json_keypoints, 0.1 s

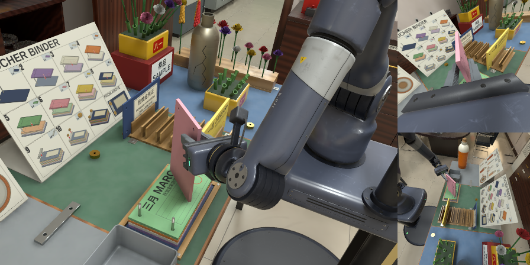R 348 256 208, 71 -63 -31, -67 -75 0, 26. Base. Camera 158 784 621, 26 -77 -58, -91 -40 11
{"arm": {"points": [263.1, 331.7, 245.1, 363.4, 272.9, 207.6, 332.8, 238.7, 207.4]}, "base": [0.0, 0.0, 0.000]}

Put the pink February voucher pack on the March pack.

{"arm": {"points": [253.6, 340.7, 217.2, 357.9, 278.2, 204.5, 327.3, 244.0, 204.5]}}
